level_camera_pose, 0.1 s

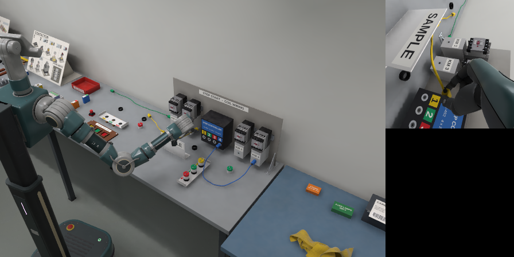R -13 1105 1441, 60 69 42, -62 6 78, 3, tips 16 34 124, 16 59 125, 7 45 63, -10 43 56, -22 42 50. Base. Camera 1255, -1 61 80, 100 2 0
R497776610560569542438506578003t500500500i500500500m500500500r500500500l500500500 B500500500

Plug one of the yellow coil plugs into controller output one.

R499784608555569548429508570000t501513496i503486495
